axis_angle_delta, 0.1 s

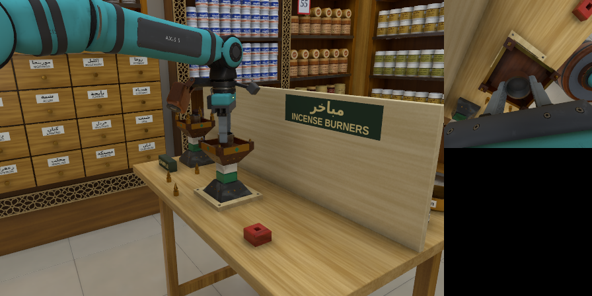R 744 26 181, 0 0 -100, -84 -54 0, 43. Camera 110 -587 395, 68 68 -27, 70 -72 -3

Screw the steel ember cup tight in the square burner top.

position: 0.0 0.0 0.0; rotation: 0.00 0.00 -1.00 36.3; gripper: 3.3
